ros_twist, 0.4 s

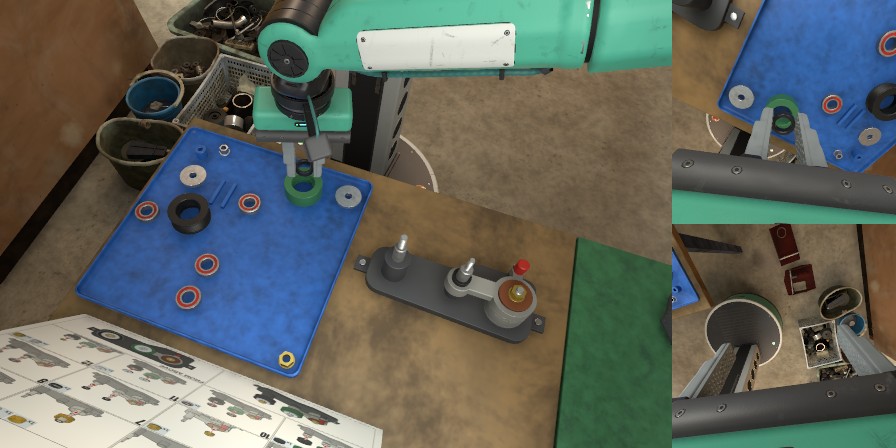R 398 -380 1161, 0 0 -100, 0 -100 0, 110. L 470 118 963, 0 -1 -100, 46 -89 0, 24. Camera 822 317 1472, -48 -20 -85, -44 89 4

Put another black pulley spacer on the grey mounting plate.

right_twist: {linear: {x: 0.000, y: 0.000, z: 0.000}, angular: {x: 0.00, y: 0.00, z: 0.00}}
right_gripper: {position: 0.110}
left_twist: {linear: {x: 0.049, y: 0.231, z: 0.048}, angular: {x: 0.01, y: 0.00, z: 0.38}}
left_gripper: {position: 0.000}
